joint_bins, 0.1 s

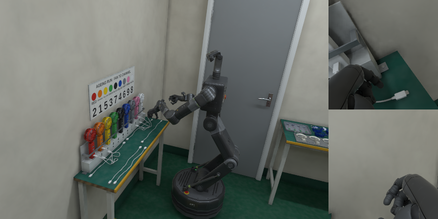R joints -6 41 -23 129 -23 -57 106, 444 -239 160, 66 34 -67, 67 -66 34, 12, tips 17 28 106, 18 66 108, 6 43 74, -10 40 66, -21 39 59. L joints 47 10 -64 74 20 -59 66, 546 -41 40, -1 -28 -96, -100 -1 2, 43, tips 15 -8 119, 15 -90 126, 7 -44 74, -10 -40 66, -22 -39 59. Torso joints 353. Base. Camera -223 1965 1023, 29 -88 -38, -94 -34 7

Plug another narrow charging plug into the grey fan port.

128 128 128 128 128 128 128 34 128 128 128 128 128 128 128 128 128 128 128 128 128 128 128 128 128 128 128 128 128 127 83 128 126 127 128 131 123 128 128 128 128 128 128 128 128 128 128 128 128 128
